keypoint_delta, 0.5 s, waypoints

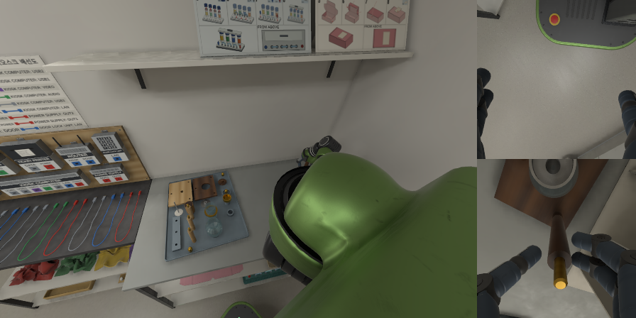R 389 669 667, 1 100 0, 62 -1 -79, 30, tips 0 -24 145, 12 24 146, -12 22 146. L -184 874 -217, -9 99 8, 72 13 -68, 126, tips 0 75 145, 12 -74 147, -12 -74 147. Base. Head -47 41. Camera 1616, 0 65 76, 100 0 0

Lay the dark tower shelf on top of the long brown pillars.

R499473500498500503504500496t500498500i500501500m500502500 L500500500500500500500500500 B500500500
